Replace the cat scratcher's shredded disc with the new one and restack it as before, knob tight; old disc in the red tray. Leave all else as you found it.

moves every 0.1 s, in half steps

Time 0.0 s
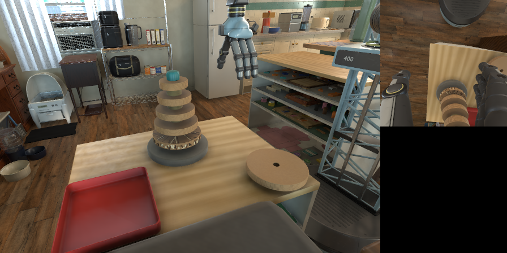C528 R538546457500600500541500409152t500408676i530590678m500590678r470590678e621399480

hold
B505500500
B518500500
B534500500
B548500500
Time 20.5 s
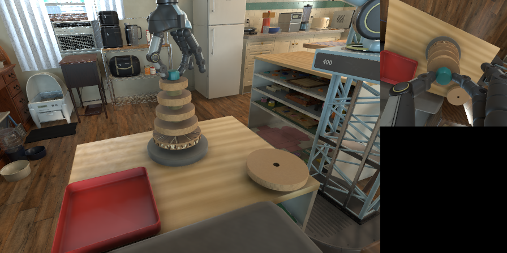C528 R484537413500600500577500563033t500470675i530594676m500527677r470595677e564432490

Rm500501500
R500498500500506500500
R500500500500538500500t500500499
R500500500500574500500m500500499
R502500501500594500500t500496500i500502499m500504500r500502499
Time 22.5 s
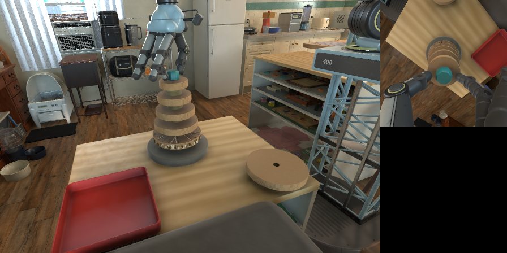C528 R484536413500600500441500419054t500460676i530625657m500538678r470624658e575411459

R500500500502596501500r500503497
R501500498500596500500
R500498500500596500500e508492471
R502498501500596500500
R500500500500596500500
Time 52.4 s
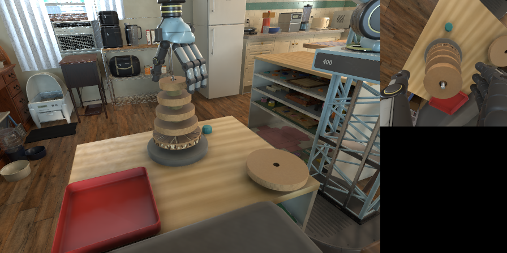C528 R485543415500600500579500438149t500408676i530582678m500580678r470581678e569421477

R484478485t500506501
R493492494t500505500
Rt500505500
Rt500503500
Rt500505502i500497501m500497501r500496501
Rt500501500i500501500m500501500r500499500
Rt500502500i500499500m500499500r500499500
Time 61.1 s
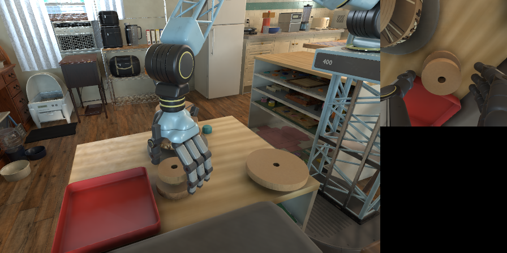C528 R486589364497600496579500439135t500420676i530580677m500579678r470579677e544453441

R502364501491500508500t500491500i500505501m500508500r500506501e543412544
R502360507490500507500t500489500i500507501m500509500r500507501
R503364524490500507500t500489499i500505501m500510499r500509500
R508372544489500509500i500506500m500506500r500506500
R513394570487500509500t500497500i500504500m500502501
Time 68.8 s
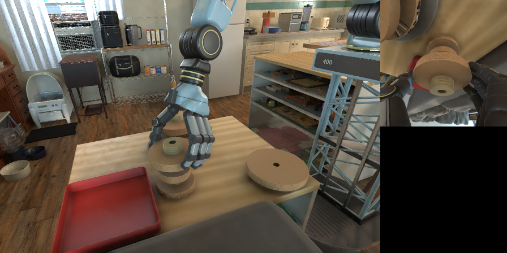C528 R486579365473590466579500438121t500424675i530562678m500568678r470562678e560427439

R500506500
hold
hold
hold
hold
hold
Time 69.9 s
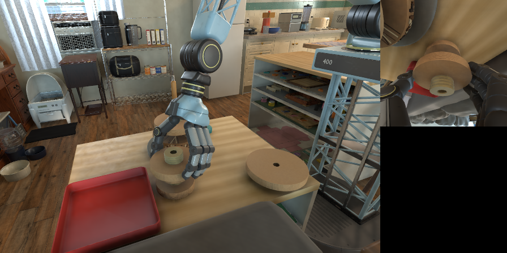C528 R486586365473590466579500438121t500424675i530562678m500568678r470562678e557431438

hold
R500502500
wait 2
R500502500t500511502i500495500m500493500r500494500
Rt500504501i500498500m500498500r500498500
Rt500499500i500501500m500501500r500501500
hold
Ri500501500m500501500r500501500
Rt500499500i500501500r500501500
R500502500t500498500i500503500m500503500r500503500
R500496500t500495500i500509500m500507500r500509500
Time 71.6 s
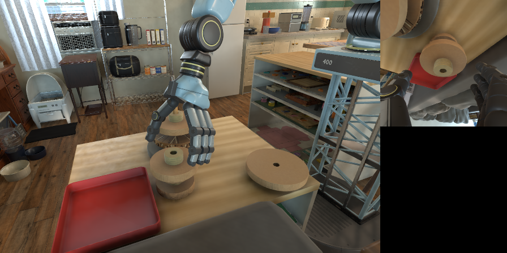C528 R486570365473590466579500438151t500411676i530584678m500586678r470584678e564422441

R508374531500500500500t500491497i500511497m500511496r500511497
R509390561t500489494i500512495m500511494r500512495
R512408587t500490494i500511494m500511494r500512494
R515438606t500493496m500506497e556456581
R517460613t500497499m500502499r500504498e548468579
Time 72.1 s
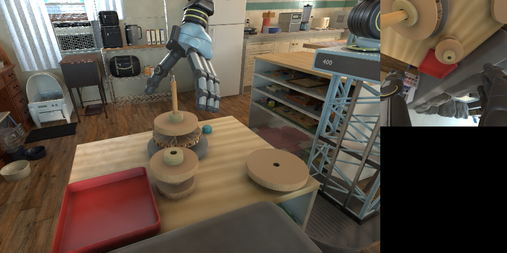C528 R489544381472590466578501438152t500398670i530599673m500601672r470599673e580407457

R517476613e541478581
R517482613i500501500e539484582
R516486615t500501500e537488580
R518498618e535494579
R518514616
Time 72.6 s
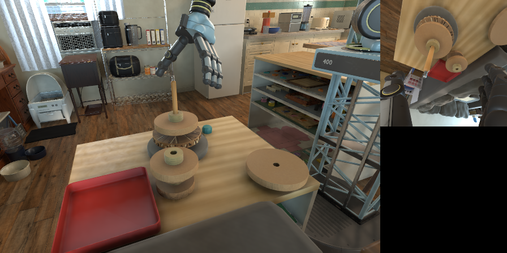C528 R494540410472590466579501438152t500398670i530601672m500601672r470601672e590403477

R515544600
R511574576
R506598545
R503602524
R502586507
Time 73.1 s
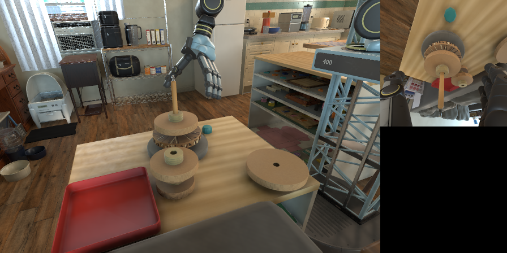C528 R496558427473590465579500438152t500397670i530601672m500601672r470601672e584411490

R502558501
R500528500
R500510500
hold
hold
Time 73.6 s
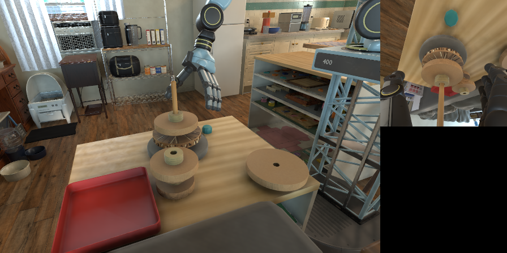C528 R496566427473590466579500438152t500397670i530601672m500601672r470601672e579416490

R489512486i500499501r500499501
R479526473t500504503i500495503m500496503r500495503
R467538461m500495503
R466542459t500505503m500495503
R466540459t500505502i500496502m500498501r500497502
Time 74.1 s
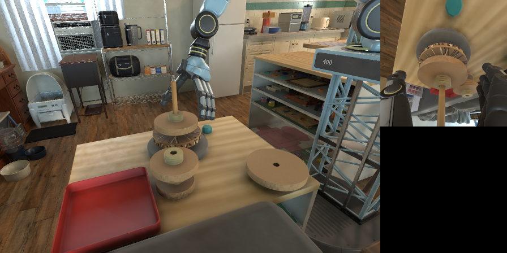C528 R491573421473590466579500438152t500401672i530596675m500597674r470597675e571421485

R469538462t500502501i500499501m500499501r500499501
R475528470
R483518478
R491510487
R495506496
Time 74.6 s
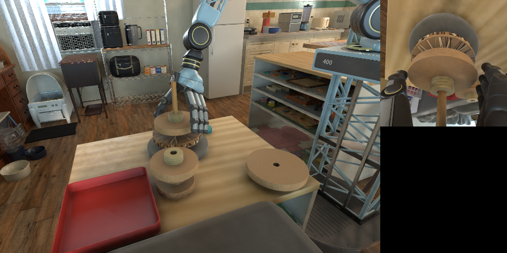C528 R485579414473590466579500438152t500402673i530596676m500596675r470596676e564427478

hold
hold
hold
Rt500503502i500494503m500495503r500495503
Rt500507503i500491503m500491503r500491503
Rt500510502i500488502m500489502r500488502
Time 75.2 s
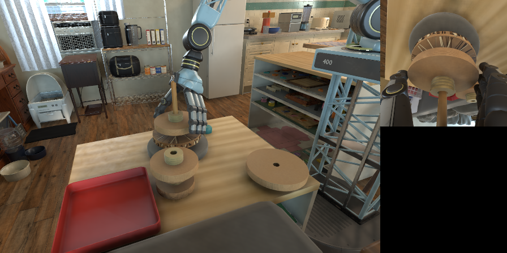C528 R485580414473590466579500438152t500406675i530589678m500590678r470589678e564427478

Rt500511501i500489500m500488500r500488500
Rt500506500i500489499m500490499r500489499
Rt500499500i500490500m500490500r500490500
Ri500490500m500501501r500490500
Ri500490500m500502501r500490500
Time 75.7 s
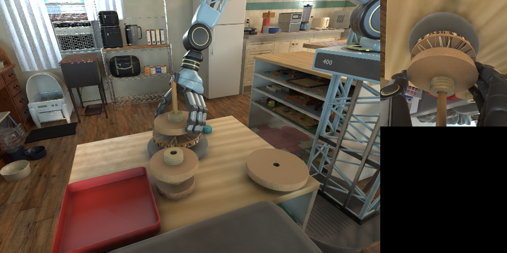C528 R485580413473590466579500438148t500410675i530573678m500581678r470574678e564427478

Rt500506502i500500501m500495501r500500501
Rt500513504i500500501m500491501r500499501
Rt500517505i500497502m500489502r500496502
Rt500514504i500494501m500491502r500494501
R501486498t500513503i500492501m500488502r500492501
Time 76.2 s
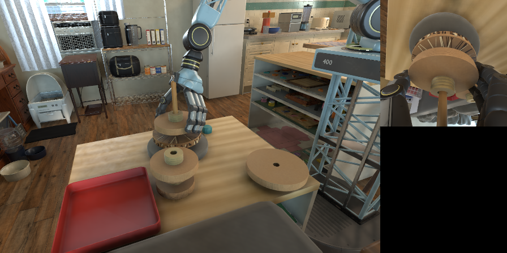C528 R485579414473590466579500438143t500414677i530574678m500580678r470575678e564427478

R502460499
R502434501e537460500
R501418502e544452500
R500414500e548452501
R500412500e549454504
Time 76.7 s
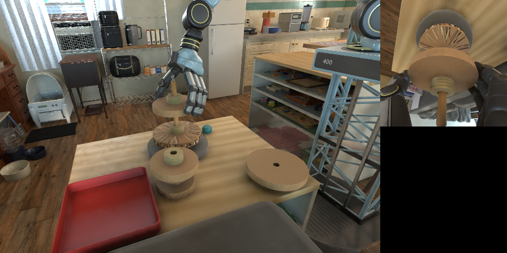C528 R485562414473590466579501438142t500414676i530573678m500579678r470574678e572417478

R500412500e549458502
R500412500e549458502
R500412500e548462501
R500412500e548464499
R501414496e547466497
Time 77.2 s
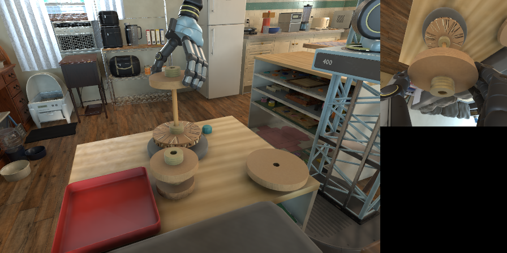C528 R485540414473590466578501438142t500414676i530573678m500579678r470574678e585407478

R502416492e544468492
R501432475e530474484
R500456450e511484470
R501490423e490496455
R503518405e474508447
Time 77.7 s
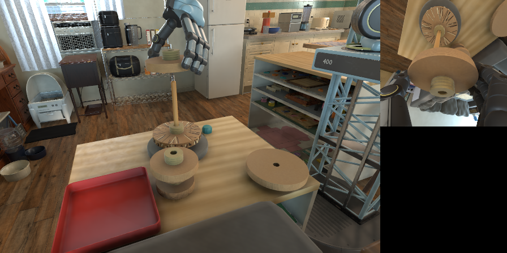C528 R485529402473590466579500438142t500414676i530573678m500579678r470574678e590402472

R503536397e463516439
R503546397e460518436
R502552401e459522434
R504560407e457526433
R504568416e457532433
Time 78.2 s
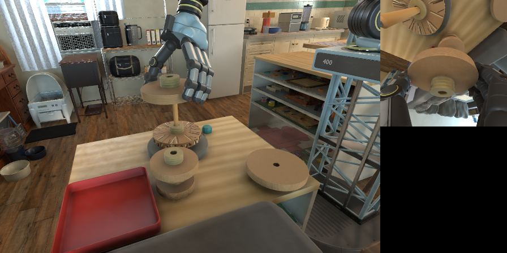C528 R486542377473590466579500438142t500414676i530573678m500579678r470574678e580407456

R503580426e454538437
R500590442e450544442
R500596458e450546450
R501590475e457544462
R503572488e467536476
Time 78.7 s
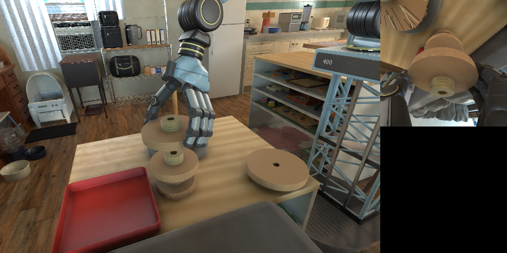C528 R486564365473590466579500438142t500414676i530573678m500579678r470574678e568418442

R502546499e479524488
R501520502e491510495
R499506502e496504499
hold
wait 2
R500516500
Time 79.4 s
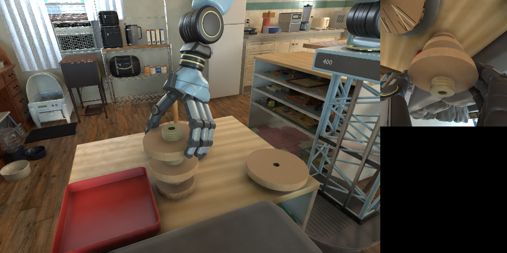C528 R486568365473590466579500438142t500414676i530573678m500579678r470574678e565421441

R498532499
R499536498
R501526498
R502512499
hold
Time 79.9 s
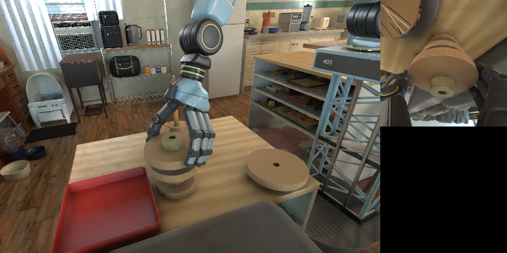C528 R486575365473590466579500438142t500414676i530573678m500579678r470574678e562425439

R499502502
hold
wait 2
R500502500t500506502i500497501m500494502r500497501
R500504500t500499500i500500501m500500501r500500501
Ri500501500m500501500r500501500
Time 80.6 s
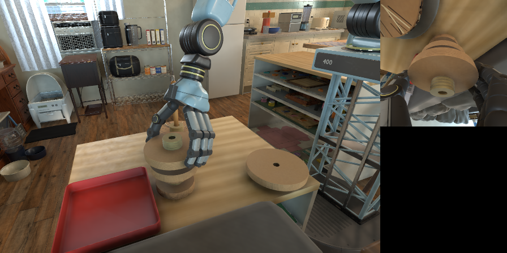C528 R486575365472590466579501438145t500412675i530574679m500581678r470575678e562425439

hold
Rt500500501i500501500m500501500r500501500
hold
Rt500497500i500505500m500504500r500505500
R500496500t500495500i500512500m500507500r500510500
R500470500t500495499i500510500m500507500r500513500
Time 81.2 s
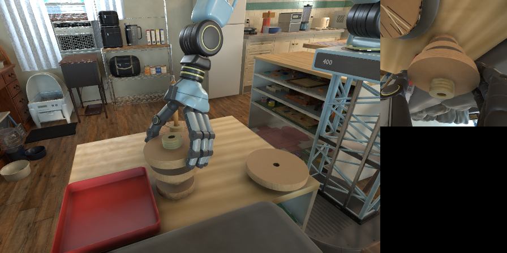C528 R486575365473590466579500438152t500408675i530581679m500586678r470581678e562425439

R499438502t500490495i500513497m500509498r500514497
R502404509t500491495i500512496m500509497r500511496
R506388523t500494496e557440540
R508388552t500498499e562438560
R512402581t500501500m500501499e562444574
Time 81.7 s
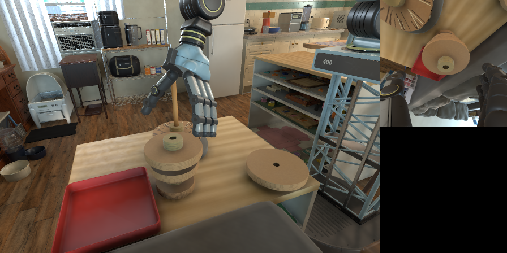C528 R487553370472590466579501438152t500399671i530597675m500597675r470597674e573413447

R514432604t500501501e554454580
R517460613e545468582
R518480616e538480586
R517488620e536486585
R517494622e534492585
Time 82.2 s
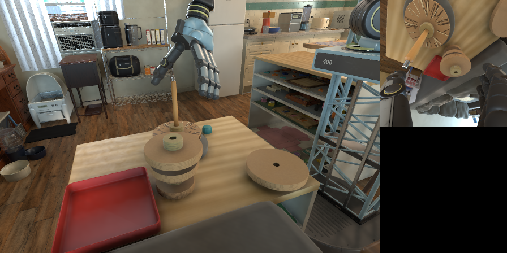C528 R491542397472590466579501438152t500400672i530597675m500597674r470597674e585405468

R517502620e532496584
R517518615e523506579
R516548603e502520571
R513578583e478536560
R506602552e452550542
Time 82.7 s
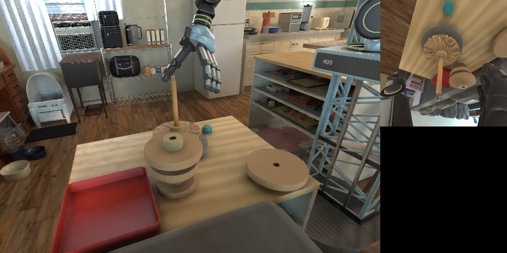C528 R495550424473590466579500438152t500400672i530597675m500597674r470597674e588408487

R503606526e441554523
R502590507500500500500e446546505
R502560501
R500530500
hold
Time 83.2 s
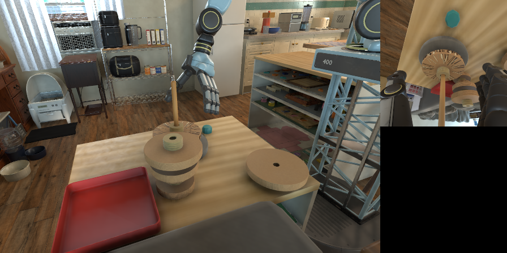C528 R496570428473590465579500438152t500400672i530597675m500597674r470597674e577418490

hold
hold
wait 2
Ri500501499r500501500
Rt500502501i500506497m500499501r500506497
Rt500504502i500514492m500496502r500516492
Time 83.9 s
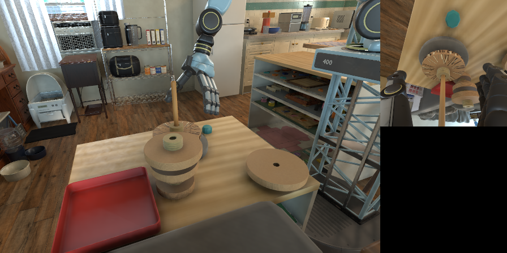C528 R495570428473590465579500438152t500400672i530599674m500597674r470599674e577418490

Rt500506503i500522487m500494503r500518489
Rt500506503i500517489m500494503r500520487
Ri500513490r500514489
Ri500507494
hold
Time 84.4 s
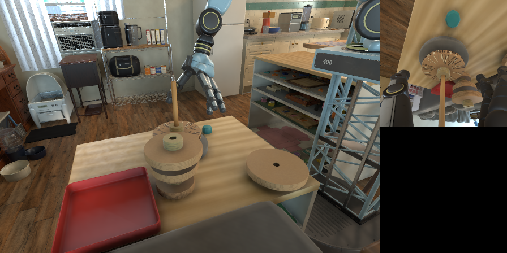C528 R495570428473590465579500438152t500407675i530622659m500591678r470624658e577418490

Rr500501499
R497504495t500503500m500497500
R488516484t500506500m500493500
R477530471t500509500m500491500
R469538462t500510500m500490500
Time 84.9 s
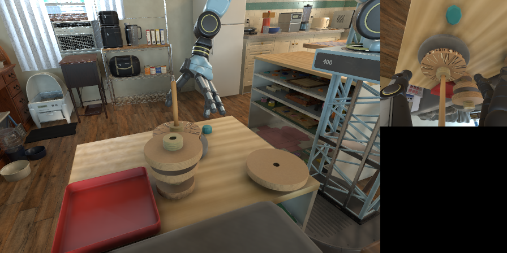C528 R493573425473590465579500438147t500413676i530625657m500583678r470624657e574420488

R469542458t500511500m500490500
R469540458t500509500m500489500
R471536463t500507500m500489500
R477526471t500506500m500489500
R485518481t500506500m500489500
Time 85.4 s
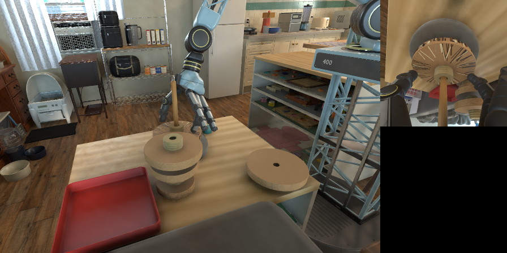C528 R486582415473590465579500438118t500426676i530625657m500567678r470624657e563428479

R493508490t500507499m500489500
R497504495t500508499m500489500
R500500500t500508499m500489500
Rt500509500m500495500
Rt500509500m500495500
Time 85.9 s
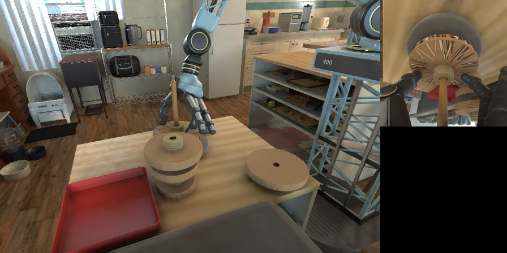C528 R485583414473590465579500438092t500436676i530625657m500552678r470624657e562429478

Rt500510500m500496500
Rt500510500m500497500
Rt500498500m500498500
Rt500502500i500498502m500492499r500498502
Rt500502500i500499500m500499500r500501500
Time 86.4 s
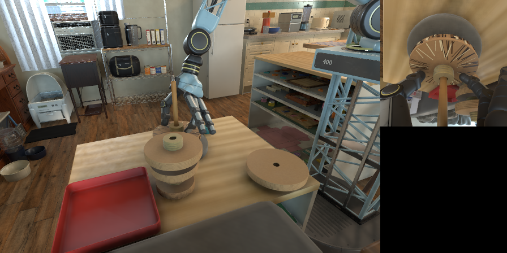C528 R485583414473590465579500438080t500444676i530625657m500547678r470624657e562429478

Rt500507500m500497500
Rt500509500i500501499m500496500
Rt500511500m500492500
Rt500512500m500489500
Rt500512500i500503497m500489500
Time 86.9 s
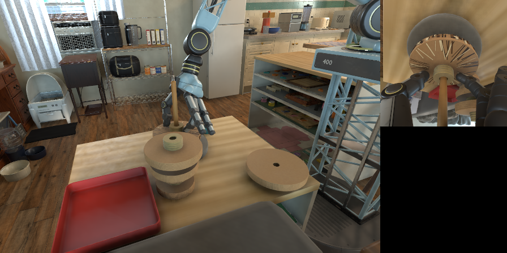C528 R485583414473590465579500438060t500455676i530623659m500538678r470624658e562429478

Rt500512500m500489500
Rt500511500m500495500r500501499
Rt500505500m500501500
Rt500502499i500503497m500494499
Rt500505498i500500499m500486496r500498502
